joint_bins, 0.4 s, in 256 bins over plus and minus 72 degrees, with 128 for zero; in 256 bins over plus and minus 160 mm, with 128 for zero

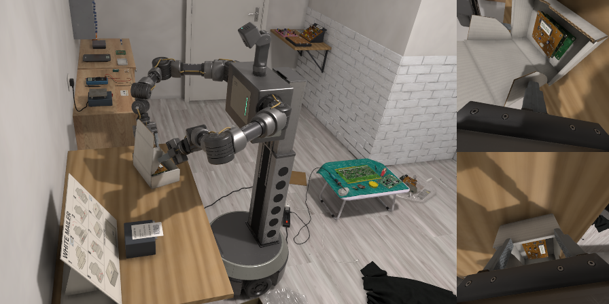R joints 87 29 -98 88 -64 13 48, 548 -143 81, -8 37 -93, -98 -20 0, 84. L joints 92 33 -110 127 -35 -50 12, 532 85 148, 65 -43 -63, -24 67 -70, 0. Torso joints 744. Base. Camera 847 1538 1139, -34 -77 -53, -93 36 8

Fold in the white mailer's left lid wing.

128 128 128 128 128 128 128 196 129 120 128 117 129 133 129 1 128 128 128 128
